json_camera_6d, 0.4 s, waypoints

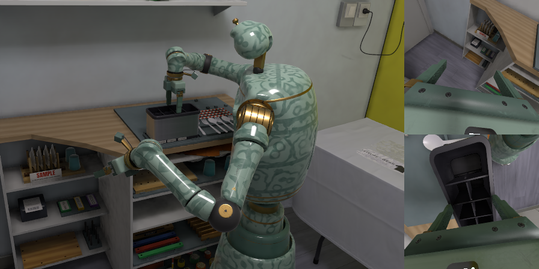R -122 -123 1735, -7 90 42, 48 40 -78, 91. L -302 112 1356, -68 26 69, 62 -30 73, 110. Base. Camera 782, 7 -91 -42
{"right": {"position": [-0.122, -0.123, 1.735], "rotation": [0.876, -0.144, 0.461, 0.477, 0.400, -0.782], "gripper": 0.091}, "left": {"position": [-0.302, 0.112, 1.356], "rotation": [-0.391, -0.919, -0.043, 0.620, -0.298, 0.726], "gripper": 0.110}, "base": [0.000, 0.000, 0.000]}

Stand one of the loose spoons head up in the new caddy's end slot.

{"right": {"position": [-0.120, -0.134, 1.730], "rotation": [0.875, -0.138, 0.464, 0.477, 0.404, -0.780], "gripper": 0.091}, "left": {"position": [-0.301, 0.111, 1.355], "rotation": [-0.390, -0.920, -0.044, 0.620, -0.298, 0.726], "gripper": 0.110}, "base": [0.000, 0.000, 0.000]}
